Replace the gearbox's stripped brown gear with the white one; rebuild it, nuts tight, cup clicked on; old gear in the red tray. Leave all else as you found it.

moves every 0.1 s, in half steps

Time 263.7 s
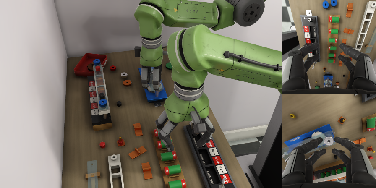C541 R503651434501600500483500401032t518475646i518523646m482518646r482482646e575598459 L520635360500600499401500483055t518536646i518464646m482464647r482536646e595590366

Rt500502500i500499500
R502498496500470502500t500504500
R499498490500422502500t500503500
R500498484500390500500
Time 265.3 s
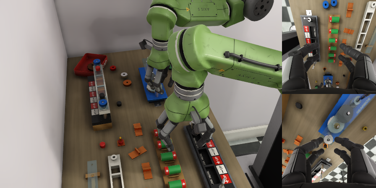C541 R511651430500600500565500576028t518478647i518522646m482522647r482478647e581594461 L520635360500600499401500483055t518536646i518464646m482464647r482536646e595590366

hold
hold
hold
Rt500503500i500497500m500497500r500503500
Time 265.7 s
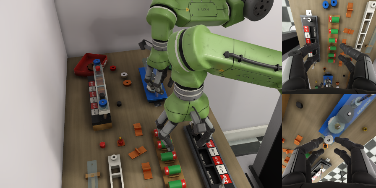C541 R510651430500600500565500576028t518478647i518522646m482522647r482478647e581594461 L520636360500600499401500483055t518536646i518464646m482464647r482536646e595590366

Rt500505500i500495500m500495500r500505500
Rt500505500m500495500r500505500
Rt500505500i500495500m500495500r500505500
Rt500499500i500495500m500495500r500505500
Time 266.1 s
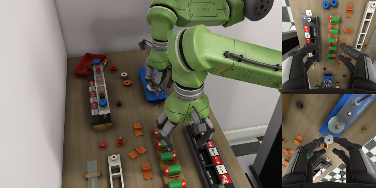C541 R510651430500600500565500576020t518482647i518518647m482516647r482483647e581594461 L520636360500600499401500483055t518536646i518464646m482464647r482536646e595590366

Ri500500499m500495500r500505500
Rm500495500r500505500
Ri500501500m500495500r500505500
Rm500495500r500505500
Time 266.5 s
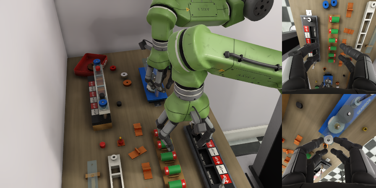C541 R510651430500600500565500576023t518480647i518519646m482511647r482489647e581594461 L520635360500600499401500483055t518536646i518464646m482464647r482536646e595590366

Rt500501500m500495500r500505500
Rm500495500r500505500
Rt500502499i500497499m500498499r500502499
Rt500513495i500482493m500485492r500515492
Rt500522491i500470486m500473484r500527484
R500498500500504500500t500526488i500465481m500468479r500532479
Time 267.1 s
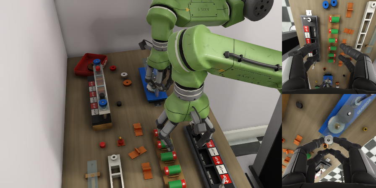C541 R510651430500600500565500576018t518483646i518516646m482505645r482495645e581594461 L520636360500600499401500483055t518536646i518464646m482464647r482536646e595590366

R498498498500526500500
R496498496500548500500t500524488
R495498494500558500500
R493498495500560500500
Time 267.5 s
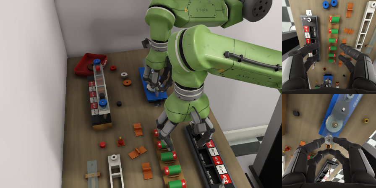C541 R509651429500600500583500555017t517484646i518516646m482505645r482495645e580595460 L520636360500600499401500483055t518536646i518464646m482464647r482536646e595590366

R494498497500562500500
R494498499500558500500
R502500502500490500500
hold
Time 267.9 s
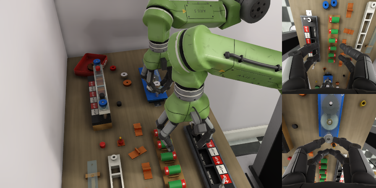C541 R508651428501600500595500532016t517484646i518516646m482505645r482495645e578595459 L520636359500600500401500483055t518536646i518464646m482464647r482536646e595590366

hold
hold
hold
R500500504500500500500
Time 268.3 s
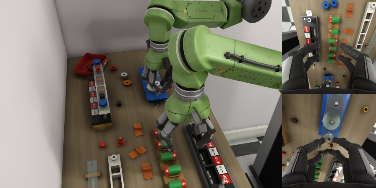C541 R509651428501600500592500540015t518484646i518516646m482505645r482495645e579595460 L520636359500600500401500483055t518536646i518464646m482464647r482536646e595590366

hold
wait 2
Rt501520491i499471485m500473483r500527483
Rt500508497i500487495m500488494r500512494
Rt500499500i500500501m500501500r500499500
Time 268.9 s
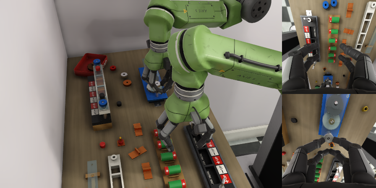C541 R509651428501600500592499540016t518484646i518516646m482505645r482494645e579595460 L520636359500600500401500483055t518536646i518464646m482464647r482536646e595590366

Rt500499500i500501500m500502500r500498500
Rt500499500i500501500m500503500r500497500
Rt500499499i500501499m500503499
Rt500496500i500503500m500505500r500495500
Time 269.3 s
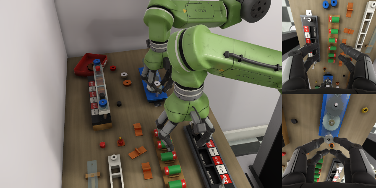C541 R509651428501600500592500540022t518481646i518519646m482509645r482491646e579595460 L520636360500600499401500483055t518536646i518464646m482464647r482536646e595590366

Rt500491500i500508500m500515501r500485501
Rt501491501i500509500m500515502r500485501
Rt501496501i500505500m500511501
R502498500t500501500i500499500r500495500
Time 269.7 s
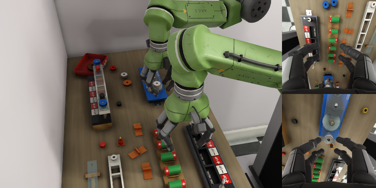C541 R509651429501600500592500540038t519473647i518526647m482523647r482477647e579595460 L520635360500600499401500483055t518536646i518464646m482464647r482536646e595590366

R500490502t500504500
R500478504500498502500i500498500
R500462504
R502454504500500502500
